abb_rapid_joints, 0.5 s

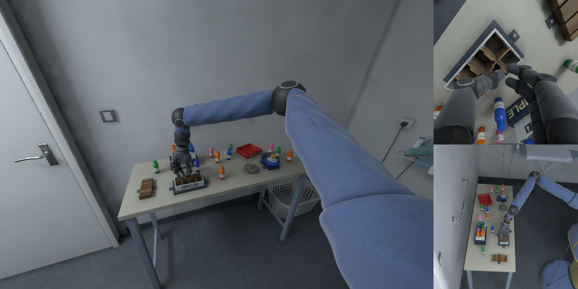R joints 109 26 -112 96 -67 8 118, 856 -67 73, 17 9 -98, 73 66 19, 1, tips 0 -13 176, 15 13 178, -15 10 177. Torso joints 612. Base. Head -19 26. Camera 145 -35 599, 85 -29 -44, -33 -94 0
MoveAbsJ [109.5,26.1,-111.6,95.9,-67.1,8.3,118.5], vmax, fine, tool0;
g_MoveTo 1.4;
Set_thumb [0.0,-12.5,175.7];
Set_index [15.2,12.7,178.2];
Set_middle [-15.2,10.1,177.1];
Set_torso [612.4];
Set_base [0.0,0.0,0.0];
Set_head [-19.1,26.0];

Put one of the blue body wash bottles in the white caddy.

MoveAbsJ [113.8,27.9,-112.6,95.7,-66.6,9.5,105.3], vmax, fine, tool0;
g_MoveTo 25.8;
Set_thumb [0.0,-24.9,176.7];
Set_index [15.2,23.7,178.2];
Set_middle [-15.2,23.2,178.1];
